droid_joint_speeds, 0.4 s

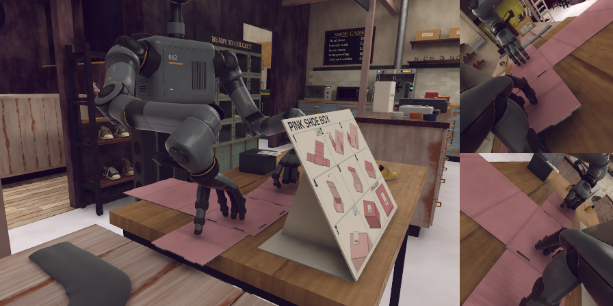R joints 44 36 -27 55 84 -90 -93, 607 -266 819, 2 -2 -100, -23 97 -2, 96, tips 17 -13 122, 29 106 123, 6 107 124, -18 107 121. L joints 19 19 -19 93 59 -75 -51, 548 73 812, 2 -14 -99, -23 96 -14, 30, tips 17 -14 108, 27 -78 109, 6 -44 75, -13 -40 67. Torso joints 676. Base. Camera 1129 -696 1119, -72 66 -20, 67 74 1

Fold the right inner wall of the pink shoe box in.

[0.00, 0.00, 0.00, 0.00, 0.00, 0.00, 0.00, 0.00, 0.000, 0.000, 0.000, 0.000, 0.000, 0.000, 0.000, 0.000, 0.000, 0.000, 0.000, 0.000, 0.08, 0.00, 0.00, 0.13, -0.02, -0.10, 0.18, 0.69, 0.000, 0.000, 0.000, 0.000, 0.000, 0.000, 0.000, 0.000, 0.000, 0.000, 0.000, 0.000, 0.000, 0.000, 0.000, 0.000]
